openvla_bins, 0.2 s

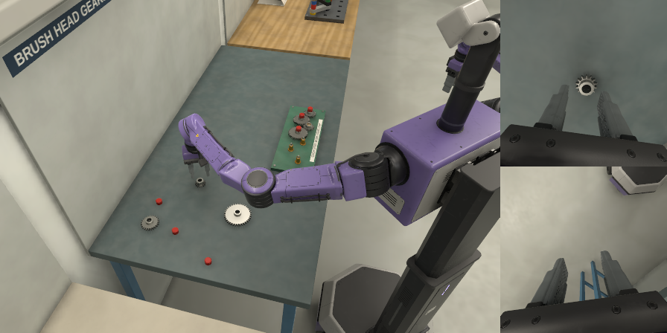R 808 -322 1548, 1 70 71, -82 41 -40, 50. L -181 22 1390, 2 70 71, -98 14 -11, 44. Base. Camera 1063, -1 -70 -71

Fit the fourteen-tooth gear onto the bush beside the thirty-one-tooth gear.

128 128 128 128 128 128 136 126 131 130 128 128 128 118 128 128 128
